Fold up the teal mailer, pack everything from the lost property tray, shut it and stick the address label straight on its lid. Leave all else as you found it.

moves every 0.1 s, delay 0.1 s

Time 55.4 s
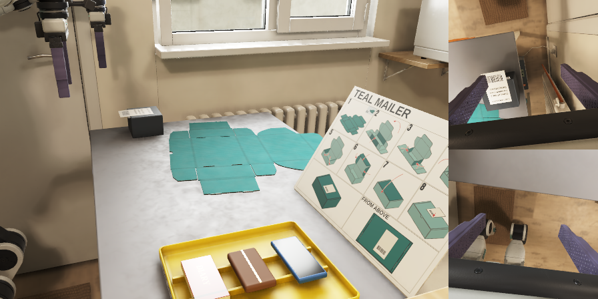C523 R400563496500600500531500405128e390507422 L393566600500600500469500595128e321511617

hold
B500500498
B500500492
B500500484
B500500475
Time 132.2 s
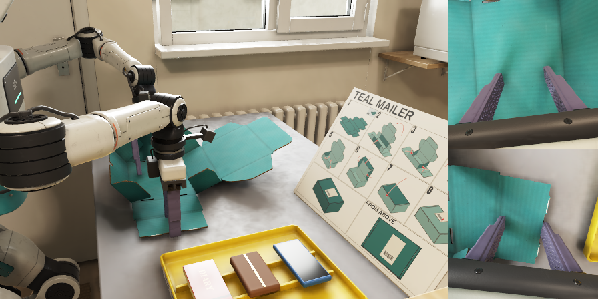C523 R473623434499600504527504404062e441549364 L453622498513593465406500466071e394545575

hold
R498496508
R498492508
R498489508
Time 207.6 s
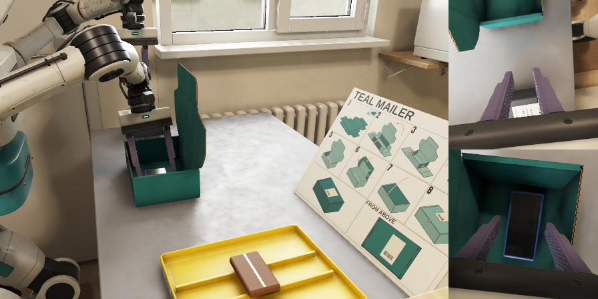C523 R458617479519594471405510470078e446528428 L437574543502600491405500469035e371527584

R501444486
R506454473501500502503
R511473458503500503500
R516490447504499503505e501497437
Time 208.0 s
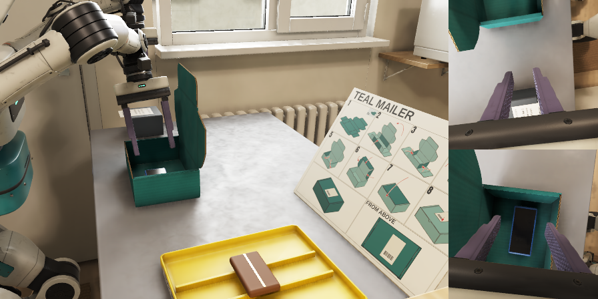C523 R459595473519594472405510470078e444518418 L436574544502600491405500469035e371527584

R518499443504499503500e498503435
R518501442504500504500
R517502442504500504500
R518502443504499503504
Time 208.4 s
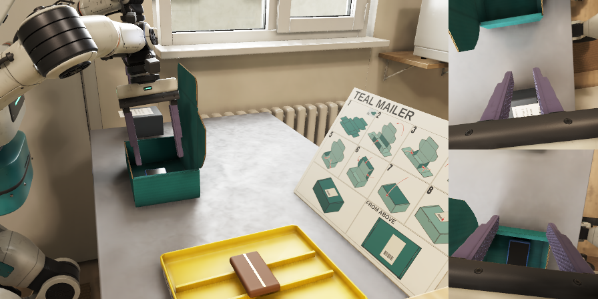C523 R467592449514597479405508470083e443520389 L436574543502600491405500469035e371527584

R522502446503499503500
R526504450503499503500e486517462
R529506457503499503500e489514473
R532506464503500503503e494513483
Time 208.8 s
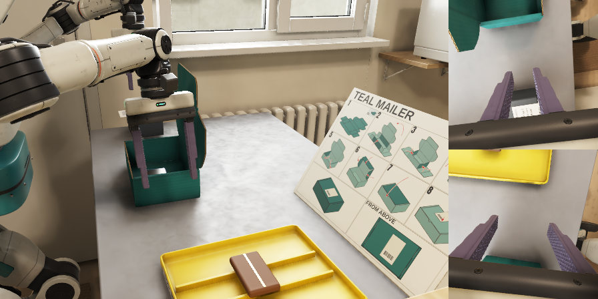C523 R476593425510599486405505469087e437529367 L436574543502600491405500469035e371527584

R534507469503500502500e498511491
R536508470503499502500
R537507471503499502500
R536507471503500502503
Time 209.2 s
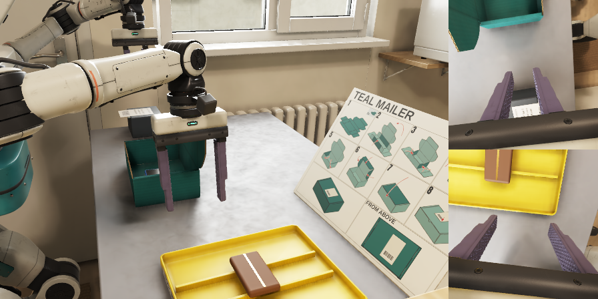C523 R491596410505600492405502468090e435534361 L436574544502600491405500469035e371527584

R536507471503500501500
R537507472503499501500
R537507472503499502500
R533507474502499501500
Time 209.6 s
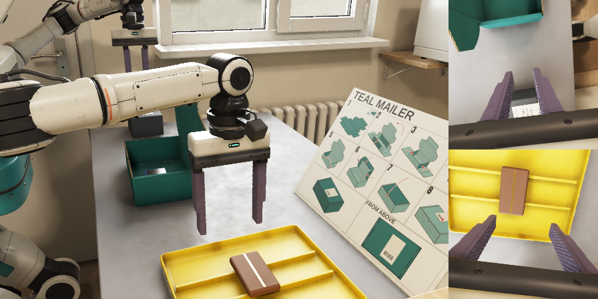C523 R507600397501600498406500467093e439538364 L436574543502600492405500469035e371527584

R519504486
R506500497500500499503
hold
hold
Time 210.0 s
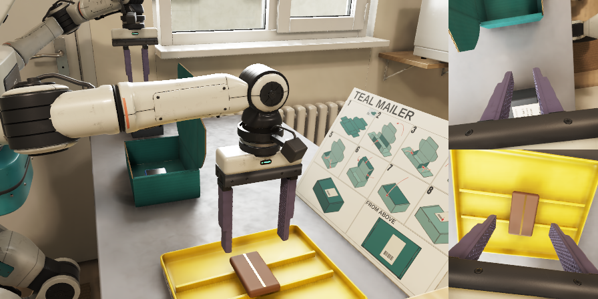C523 R515602389500600500406500466093e443540370 L436574543502600492405500469035e371527584

hold
hold
R500512500500500500496
R500523500
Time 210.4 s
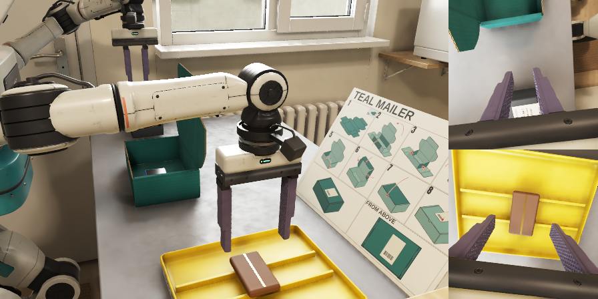C523 R515602389500600500406500466096e443540370 L436574543502600491405500469035e371527584

R500527500500501500500
R500524500
R499520500500500500496e501504499
R500517500
